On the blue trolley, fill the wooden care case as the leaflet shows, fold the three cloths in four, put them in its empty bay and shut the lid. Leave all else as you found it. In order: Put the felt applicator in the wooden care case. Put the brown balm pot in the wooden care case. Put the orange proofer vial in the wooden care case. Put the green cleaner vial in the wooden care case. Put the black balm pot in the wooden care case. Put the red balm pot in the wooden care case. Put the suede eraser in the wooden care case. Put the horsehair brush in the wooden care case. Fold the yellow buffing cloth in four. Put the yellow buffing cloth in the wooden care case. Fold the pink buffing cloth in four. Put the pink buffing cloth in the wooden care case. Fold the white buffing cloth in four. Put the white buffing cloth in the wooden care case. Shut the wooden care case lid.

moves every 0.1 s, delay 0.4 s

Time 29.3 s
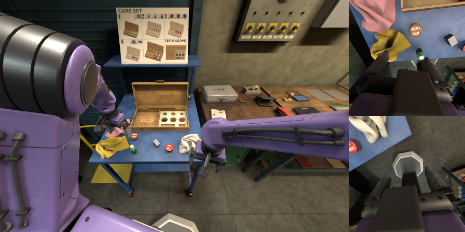C544 R530618300500600500596500473094e569511248 L431618341500600500596500473094e463513282

hold
B500500503
B500500512
B500500525
B500500538
R498500500 L498500499 B500500549
L498500499 B500500558
B500500566
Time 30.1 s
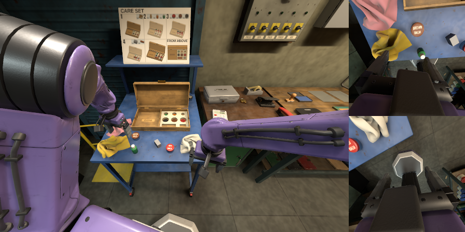C544 R529619300500600500596500473094e569511249 L431618341500600500596500473094e462513282

B500500572
L499500500 B500500576
R499499500 B500500578
B500500579
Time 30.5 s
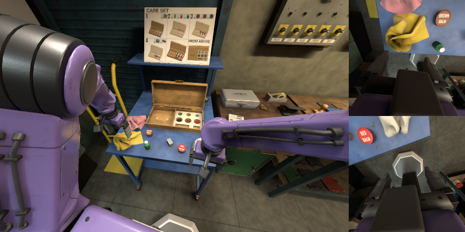C544 R529619300500600500596500473094e569511248 L431618341500600500596500473094e462513282

B500500577
R500500500 L500500499 B500500572
B500500566
B500500558
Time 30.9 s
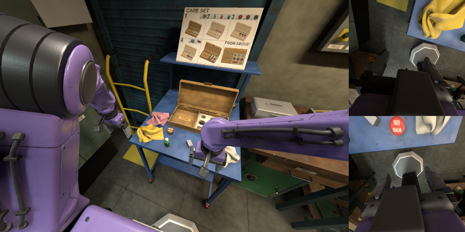C544 R529618300500600500596500473094e569511248 L431618341500600500596500473094e462513282

L501499500 B500500548
B500500537
R501500499 B500500526
R502500499 L502500500 B500500513
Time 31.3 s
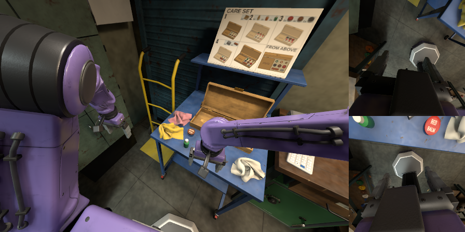C544 R529618300500600500596500473094e569511249 L431618341500600500596500473094e462513282

L502500501 B504500504
B516500499
B531500499
B545500499
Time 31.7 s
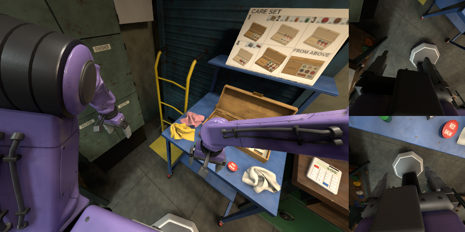C544 R529618300500600500596500473094e569511249 L431618341500600500596500473094e463513282

B554500500
B559500500
B558500500
L500499498 B552500499
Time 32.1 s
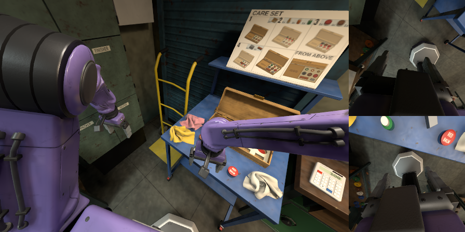C544 R530618301500600501596500473094e569511250 L431618342500600501596500473094e463513283

B541500499
B528500500
B513500500
B502500493
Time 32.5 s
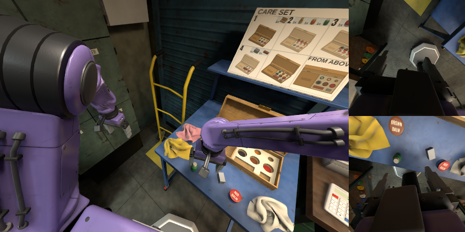C544 R529619300500600500596500473094e569510248 L431619341500600500596500473094e462513281

B498500480
B499500464
L503500501 B500500450
R503501502 B501500438
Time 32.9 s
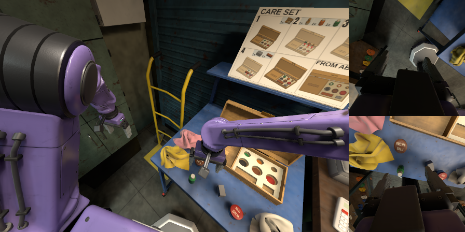C544 R530619300500600500596500473094e569510248 L431619341500600500596500473094e462513281

B501500431
L501499500 B500500428
B499500428
R500500499 B500500432
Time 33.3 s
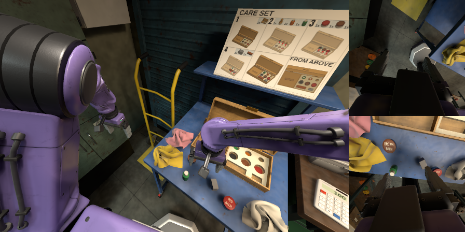C544 R530619300500600500596500473094e569510248 L432619341500600500596500473094e463513281

B500500439
B500500450
L499500499 B500500463
B500500479
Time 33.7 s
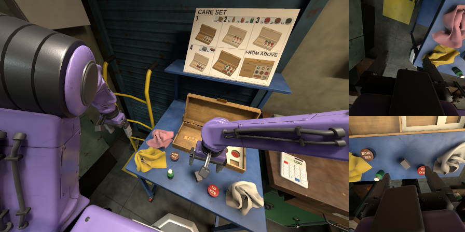C544 R530618300500600500596500473094e569510249 L432618342500600500596500473094e463513282

R498499500 L498500499
L498500499
L498500500
hold
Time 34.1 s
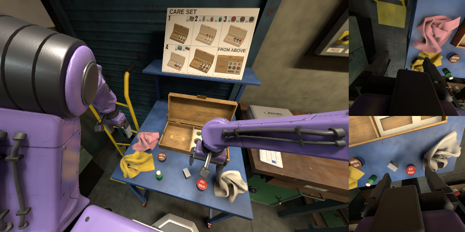C544 R530619300500600500596500473094e569510248 L431618341500600500596500473094e462513282

hold
hold
hold
hold
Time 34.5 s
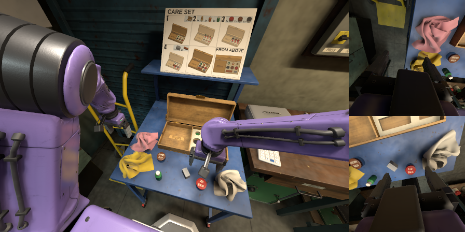C544 R530618300500600500596500472094e570510248 L431618341500600500596500473094e463513282

L502500503501503500500
L506500506503507499495
L510501510505513498500
L513501513506517498497
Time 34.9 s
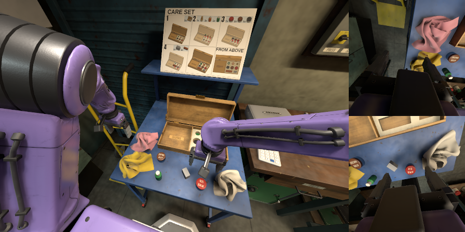C544 R530618300500600500596500473094e569510248 L431618341500600500596500473094e463513282

L515501516507519497500
L516501517508520497496
L517501517508521497500
L517501517508521497497
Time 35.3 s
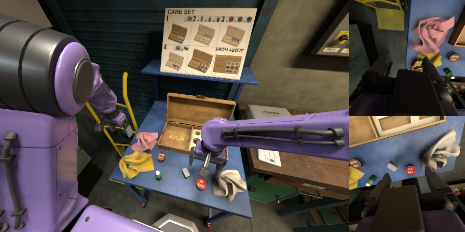C544 R530618300500600500596500473094e569510248 L434619344502600504592500461086e460512281

L517501517508521497500
L516500516508520497497e484499504
L517501516508520497500
L517501516508520497497
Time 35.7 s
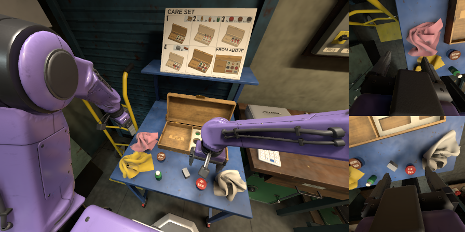C544 R530618300500600500596500473094e569510248 L439619350507599512580501440079e455511282

L517501516508521497500
L517500516508521498496
L517500516508521497500
L517501515507521497497
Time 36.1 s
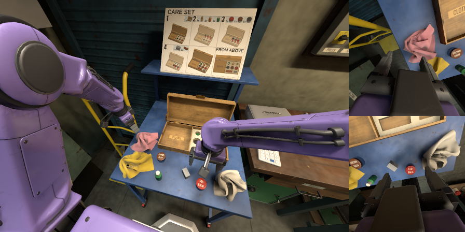C544 R530618300500600500596500473094e569511248 L445620355514597518564505423073e449511283

L517501516507520497500
L517501515508520497497
L517500516508520497500
L517500515508520497496
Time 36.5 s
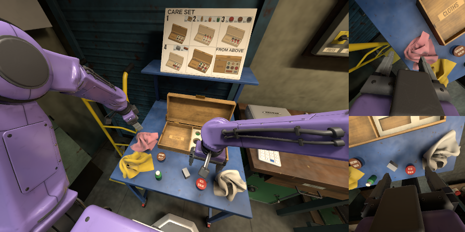C544 R530618300500600500596500473094e569511248 L451620361522595522543511411066e442512286

L517500515508521497500
L517501515508521497497e483512512
L517501515508521497500e484513513
L517501515508520497497
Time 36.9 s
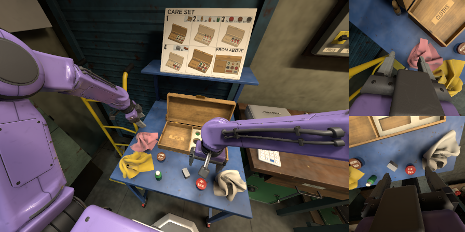C544 R530618300500600500596500473094e569511248 L457620366531592524522518404059e434514289

L517501514508520497500
L517500514508520497497
L516500514507520497500
L516500514507521497496
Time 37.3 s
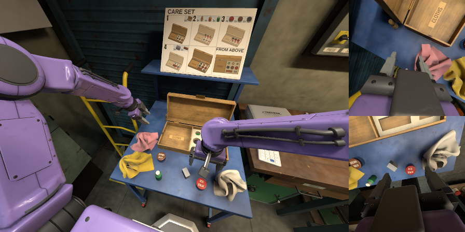C544 R530618300500600500596500473094e569510248 L462620371540589524498526404053e429518294

L516501514508521497500
L516501513508520497500
L514500511507517498500
L511500509505513498500
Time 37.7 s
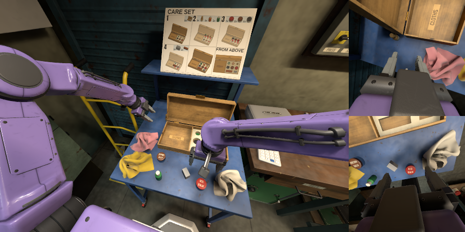C544 R530618300500600500596500473094e569510248 L468620376548585520477535409046e424524299

hold
L503500503
L501500501501501500500
hold
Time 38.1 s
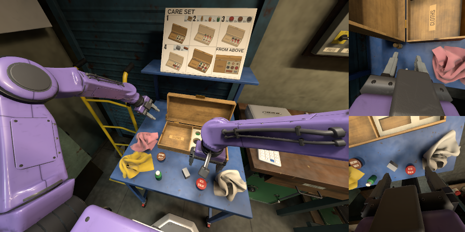C544 R530618300500600500596500473094e569510248 L473621380554583516459543419046e421530303

hold
hold
L503502506
L505504513
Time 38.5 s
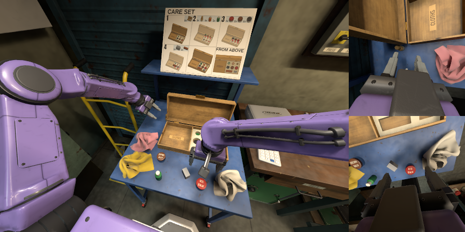C544 R530618300500600500596500473094e569510248 L474621381555582516457544421046e421531304

L509508524
L512510533
L513512538
L513512539
L512510533
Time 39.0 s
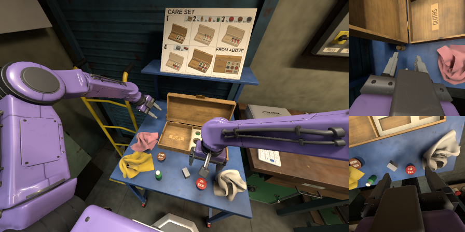C544 R530618300500600500596500473094e569510248 L475622384555582516457544421046e423534307

L509508526
L506504515
hold
L501500502
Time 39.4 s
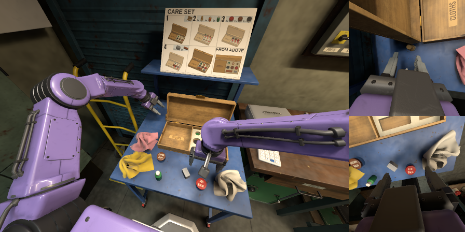C544 R530618300500600500596500473094e569510248 L479626397555582515457544421046e430544315

hold
hold
hold
L500502498497499500497
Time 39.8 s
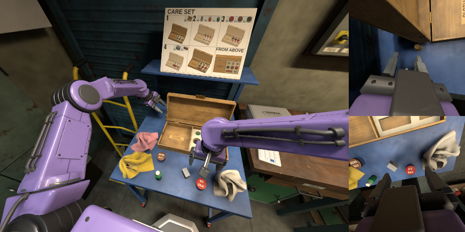C544 R530618300500600500596500473094e569510248 L481627400555582516457544421046e432548317

L501503496493497501494
L502506494488494502500
L503508493484492503497
L503511491481491503500
L504511490480491503496
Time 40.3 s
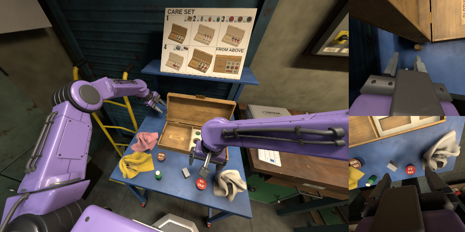C544 R530618300500600500596500473094e569510248 L481627400555582514458542419040e433548318

L503511490480491503500
L504510490481491503500
L503508492484492503500
L503506493487494502500
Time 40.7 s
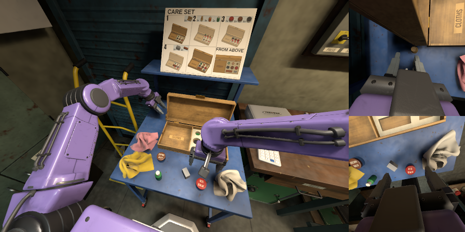C544 R530618300500600500596500473094e569510248 L482631397551586502466523409033e438553320

hold
hold
L500501499499499500500
hold
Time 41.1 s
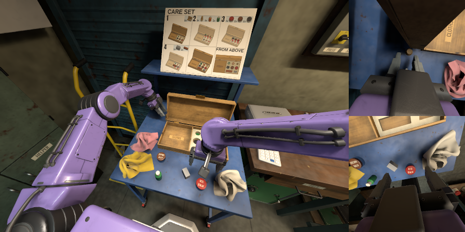C544 R530618300500600500596500473094e569510248 L483633395549587490474503404033e442560322

hold
hold
L502501500
L504503499
L507506498
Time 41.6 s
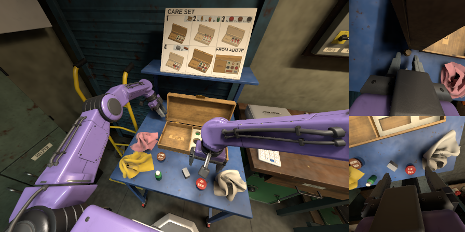C544 R530618300500600500596500473094e569510248 L483634394549587488476500403033e442561322

L509508497
L509509497
L507507497
L504504499
hold
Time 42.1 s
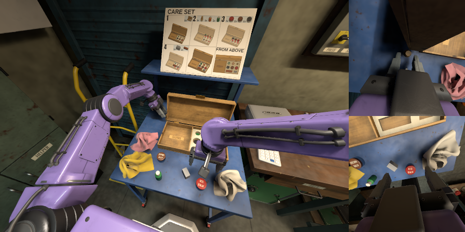C544 R530618300500600500596500473094e569510248 L484635394549587488476500403033e443562322

hold
L500500500500500500495
hold
L500500499500500500495
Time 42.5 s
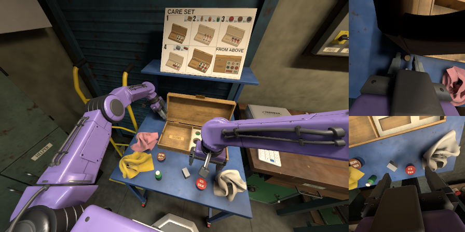C544 R530618300500600500596500473094e569510248 L487637393549587488476500403033e444562322

hold
L500500500500500500495
hold
L500500500500500500495
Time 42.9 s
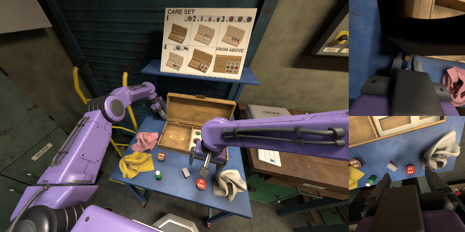C544 R530618300500600500596500473094e569510248 L487637393549587488476500403023e444562322

hold
hold
hold
R507500502501497500500 L495493500500500500495
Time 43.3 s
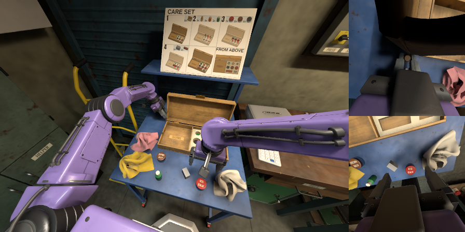C544 R530618300500600500596500473094e569510248 L487638393549587488476500403017e444562322

R516499505502493499495 L489486500
R528498510504488499500 L484478496500497500500e490473493
R537498513505483499496 L482475489500494500500
R543498514506481499500 L484477479500488500500
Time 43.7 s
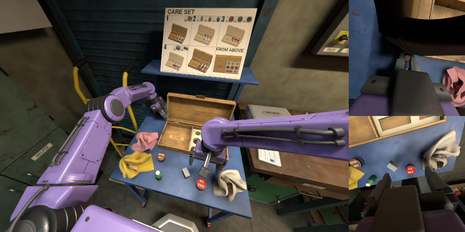C544 R530618300500600500596500473094e570510248 L486637393549586488476500403017e444562322

R545498514506480498497 L487481471500484500500
R545497515507480498500 L491486465499481500500
R545497516507479498496 L492488462499479500500
R545497516507479498500e540513488 L492489460499479501500
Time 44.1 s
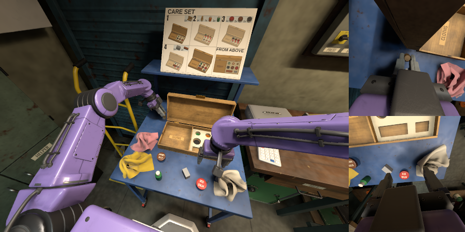C544 R541618304500600505599500490085e578511246 L481630390550586491482500402017e439550319

R546498516506480498497e540516487 L493489460499479501500
R545498515506480498500e540518486 L499490462499480501500
R545498515507480498497e538520485 L507492466499481500500
R545497516507480498500e537522484 L520495471500482500500
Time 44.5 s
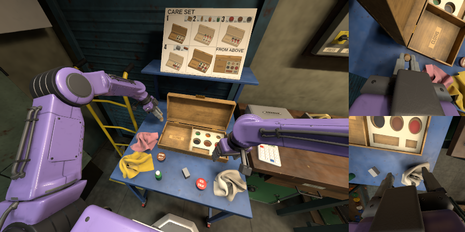C544 R556617310500599513599499514078e591514242 L478625378550586503506500400017e433532308

R544498517507480498497e535524485 L532497476500484500500
R539499519507480498500e531526489 L541498480500486500500
R533501523507480498497e527526495 L546498482499487500500
R524502528507480498500 L547499482499487500500
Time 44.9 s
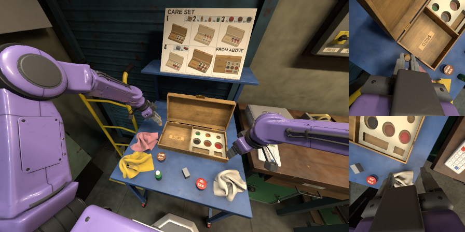C544 R571616315497598520593495537072e604521238 L480622367548587514529500404017e433521298

R516504533508480499497 L547499482500487500500
R510505535508480499500 L547499482500486500500
R508506536509480499497 L548499482500487500500
R508505536509481500500 L548499482500487500500
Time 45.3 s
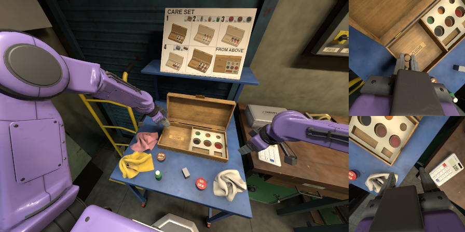C544 R583616322493596527581490557066e614530235 L494622360545587522544500410017e443516293

R507505535508482500500 L545499483500488499500
R505503525506487500500 L532499488500491499500e527500485
Le506500497
Le490500507
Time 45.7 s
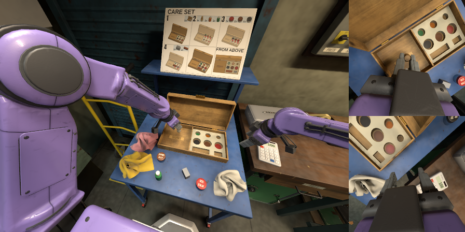C544 R586618334487593533566483573060e617537241 L510621354540587528558500418017e458515287

R498499501 Le483500511
Le483501511
Le484501510
Le485502510
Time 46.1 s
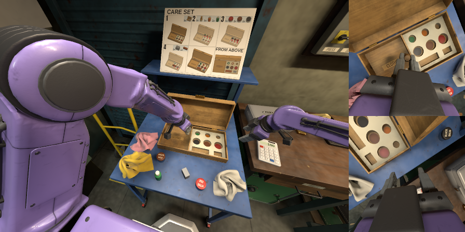C544 R588619340483592536557479580060e618541244 L518621351538587532564500423017e463515284

Le485502510
Le485503510
R499500500500500500497 L500500499e486503509
R501501508501496500500 L510500497500497500500e500502503
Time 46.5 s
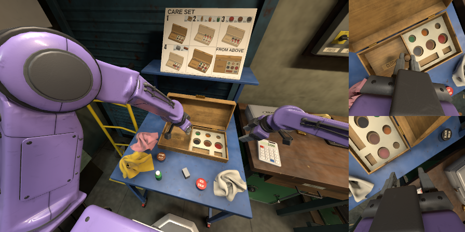C544 R588619340483592536557479579060e618541244 L518621351539587531564499423017e458515288

R503503519504489500494 L525499492501493500500e524500491
R506505529506484500500 L539500490501490501500
R508506534508481500500 L547502491500489501500
R507505528507485500500 L540502495500492500500e539508487
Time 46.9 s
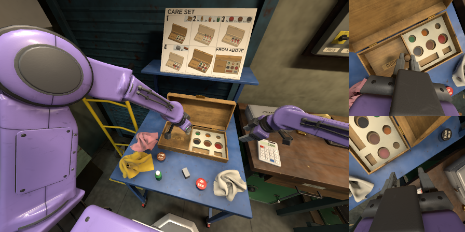C544 R588619341483592537556479580057e619542244 L519621351539587532564499424017e454516290

R504503517 L524502497e517507498
R500501507502496500500 Le498504507
Le488503513
R499499500 Le485503515
